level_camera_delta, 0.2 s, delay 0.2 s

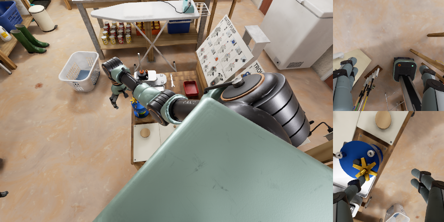R -227 691 517, 0 100 0, -81 0 -59, 97, tips 0 -58 145, 12 56 147, -12 56 146. L -596 589 -8, 0 100 0, 64 0 77, 126, tips 0 75 145, 12 -74 147, -12 -74 147. Base. Head -50 57. Camera 1674, 0 84 54, 100 0 0

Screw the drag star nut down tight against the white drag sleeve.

R511501499500500500499t500501500i500500500m500500500 L500500500 B500500500
